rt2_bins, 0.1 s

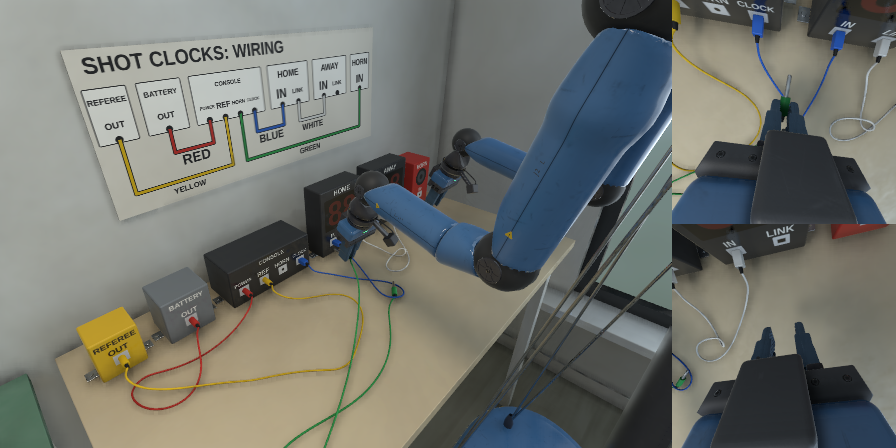R 539 -212 115, 37 0 -93, 0 -100 0, 31. L 555 149 98, 37 -3 -93, -5 -100 1, 13. Base. Camera -7 730 640, 63 -61 -49, -70 -71 -3

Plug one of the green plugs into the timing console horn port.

0 128 128 128 128 128 128 171 131 129 128 128 128 131 255 128 128 128
